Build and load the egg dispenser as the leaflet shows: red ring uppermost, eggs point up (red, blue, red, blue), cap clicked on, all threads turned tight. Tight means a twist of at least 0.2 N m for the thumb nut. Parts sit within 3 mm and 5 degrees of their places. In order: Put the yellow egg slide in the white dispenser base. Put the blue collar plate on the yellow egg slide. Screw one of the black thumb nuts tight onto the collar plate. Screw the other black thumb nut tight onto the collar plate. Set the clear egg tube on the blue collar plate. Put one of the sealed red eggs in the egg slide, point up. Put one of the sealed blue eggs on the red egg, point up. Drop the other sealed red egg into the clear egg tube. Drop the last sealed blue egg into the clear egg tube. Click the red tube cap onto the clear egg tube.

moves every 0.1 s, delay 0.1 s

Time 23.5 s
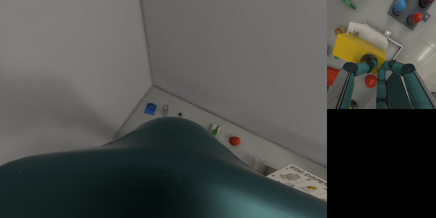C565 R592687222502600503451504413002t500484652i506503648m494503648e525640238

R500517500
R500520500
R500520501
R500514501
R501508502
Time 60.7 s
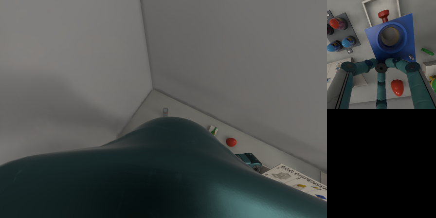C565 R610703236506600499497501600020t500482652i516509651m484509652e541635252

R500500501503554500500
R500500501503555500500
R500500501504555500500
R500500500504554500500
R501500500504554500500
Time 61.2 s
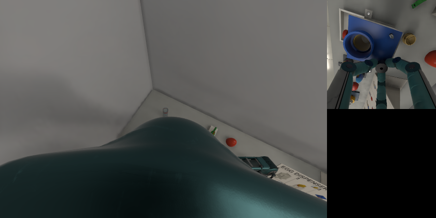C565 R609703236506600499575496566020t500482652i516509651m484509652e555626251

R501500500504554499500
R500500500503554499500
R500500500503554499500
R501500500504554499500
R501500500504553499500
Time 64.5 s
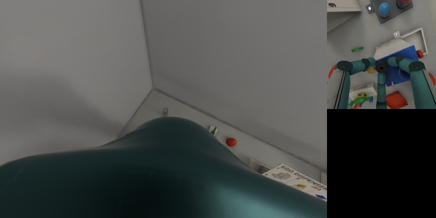C565 R610703236506600499400506492032t500476652i522513652m479512651e524641247

R500494500
R500491500499496500500
R500489500499486500500
R500490500498472501500
R500494500497457501500
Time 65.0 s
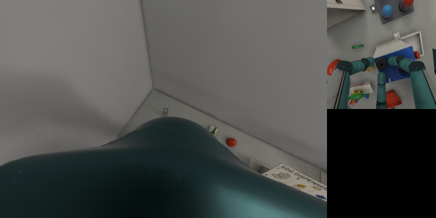C565 R609700236506600499403505478034t500475652i522513653m478513652e524641247

R500498500497447501500
R501500499498442501500
R502500499498442501500
R503500499497442501500
R503499500497442501500
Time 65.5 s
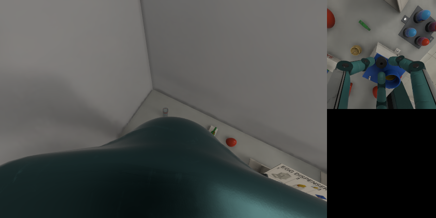C565 R610699236506600498473500404034t500475652i522513653m478513652e539635240

R504499500497442501500
R504500500497443501500
R504500500497442502500
R503499500496442502500
R503499500496442501500
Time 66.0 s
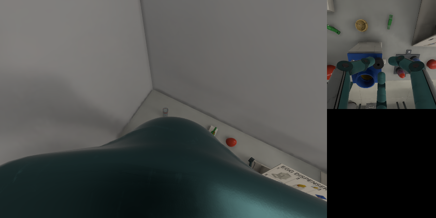C565 R612699236506600499570495428034t500475652i522513653m478513652e558622238

R501500500497442501500
R500499501497442501500
R500499501496442501500
R499500501496443501500
R498500501496443500500
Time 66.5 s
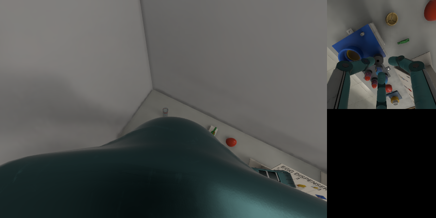C565 R612699236505600500597495524034t500475652i522513653m478513652e564618246

R498500501496442500500
R497500501496442500500
R496500501496442500500
R495501501496442500500
R496501501496442500500
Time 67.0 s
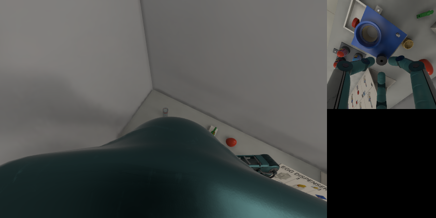C565 R611698236505600499537498593034t500475652i522513653m478513652e551629251

R497500501496443500500
R498500500497443500500
R498502500497442500500
R499505500497442500500
R500509500497447500500t500504500i496498500m503498500
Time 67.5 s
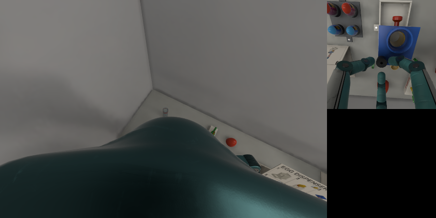C565 R609699237505600499438504578034t500475652i522513653m478513652e531639251

R500512500498458499500t500505500i495497500
R500512500499471499500t500505500m504498500
R500507500500486499500t500505500i495497500m504498500
R500503500500496500500t500505500i499500500m504498500
Rt500499500m501499500
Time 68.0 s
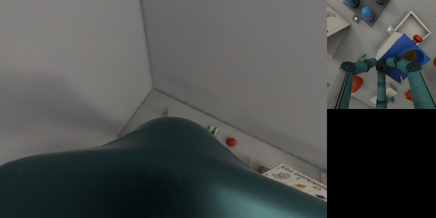C565 R610703236506600498406506533023t500481653i518510653m482510653e525641249

Rt500507497i491495495m508495496
R499502500t500514493i481489489m517490490
Rt500521489i473485483m525486484
R499501500501507500500i475486484m523487485
R499501501502524500500t500514493i481489490m517490490
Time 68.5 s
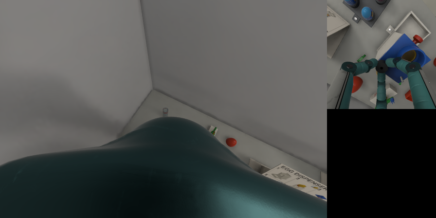C565 R610703236506600498407506537020t500482652i516509652m484509652e524641249

R499501501503540500500t500516492i479488488m520489488
R499502501503550499500t500518491i477487486m522487486
R499502501503554499500t500520489i475485484m525486484
R500501501503555499500
R500501501503555499500
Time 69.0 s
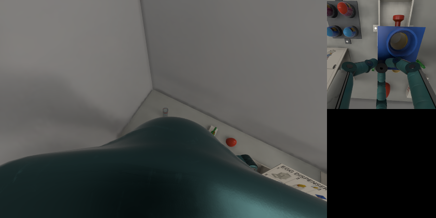C565 R610703236505600499457503590020t500482652i516509652m484509652e532639251

R500501501503555499500
R500501501503554500500
R500501501504554500500
R501501501504555500500
R501501501504555500500
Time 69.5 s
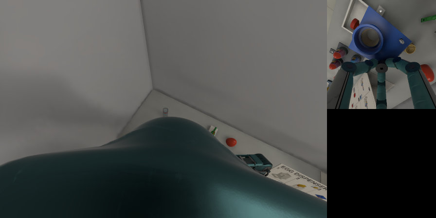C565 R610704236506600499550498586020t500483651i516509652m484509652e549630252

R501500501503555500500
R501500501503554500500
R501500501504555499500
R501500500504555499500
R501500500504554499500
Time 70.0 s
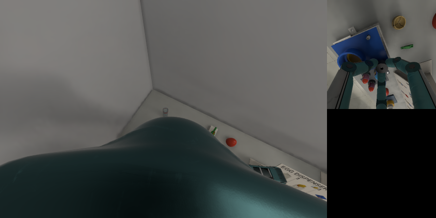C565 R609704236506600498600494496020t500483651i516509652m484509652e564617244

R501500500504554499500
R501500500504555499500
R501501500504555499500
R501500500504554498500
R501500500503554498500
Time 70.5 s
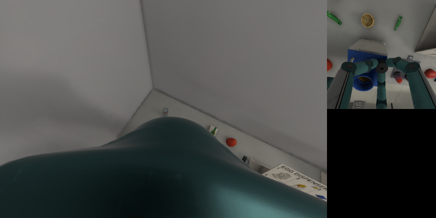C565 R609703237505600498552496415020t500483651i516509652m484509652e555625238

R501500499503554498500
R500500499503554498500
R500501500504554498500
R500501500504554498500
R500501499503555498500
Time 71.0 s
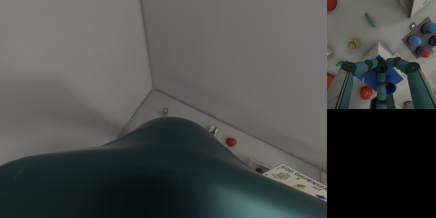C565 R609704237504600499459501409020t500482651i516509652m484509652e538636240

R499500500502555498500
R499500500502553498500
R499500500503551498500
R499500500502548498500
R500500500501534498500
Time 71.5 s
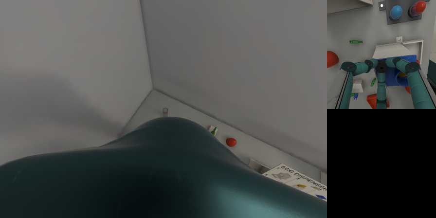C565 R609704236505600499402504479020t500482652i516509652m484509651e525641246

R500500500500515499500
Rt500519490m524487484
Rt500513494i481489489m517491490
Rt500512494i483490490m516492491
Rt500506498i492495497m508496497
Rt500500499i499500500m501500500
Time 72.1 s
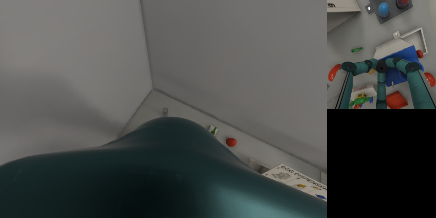C565 R610703236505600499400505492022t500481652i517510653m483510652e524641247

Rt500499500i501500500m499500500
Rt500499499i501501499m499501499
Rt500499499i501501499m499501499
Rt500497500i503502500m497502500
Rt500495500i505503500m496502500
Rt500496501i503502500m497502501
hold
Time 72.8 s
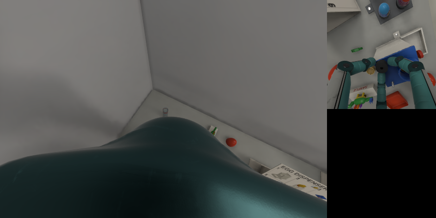C565 R610704236505600499400505492033t500475652i522513652m479512652e524641247

hold
R500497500
R500493500
R500489500500492500500
R500488500499480500500
R500491500498466501500
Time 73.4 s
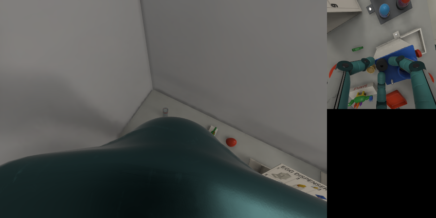C565 R610700236506600499401505484034t500475652i522513652m478513652e524641246

R500496500497454501500
R501499500497446501500
R501500499497443501500
R502500499498442501500
R502500500498442501500
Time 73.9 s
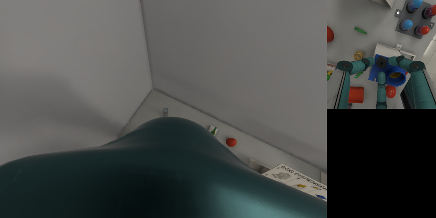C565 R610699236505600498450501414034t500475652i522513652m478513652e536636241

R503500500497443501500
R503500499497442501500
R503499499497442501500
R503499500497442501500
R503500500496442501500
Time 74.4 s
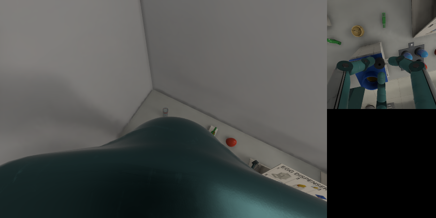C565 R611699236506600499549496413034t500475652i522513652m478513652e555624238

R502500501496442501500
R501499501496443501500
R500499501496443501500
R500500501496442501500
R499500501496442501500
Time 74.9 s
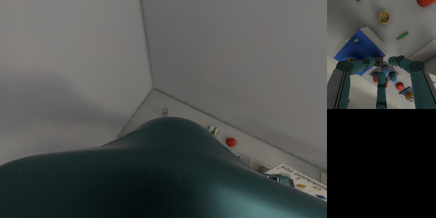C565 R611699236506600499600494500034t500475652i522513652m478513652e564618245

R499500500496442500500
R498500500496442500500
R497500501496443500500
R496501501496442500500
R496501501496442500500
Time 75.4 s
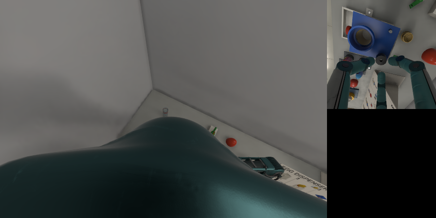C565 R611699236505600500550498586034t500475652i522513652m478513652e550630252

R497500501496442500500
R498500501497443500500
R498500500497443500500
R499503500497442500500
R499507500497442500500
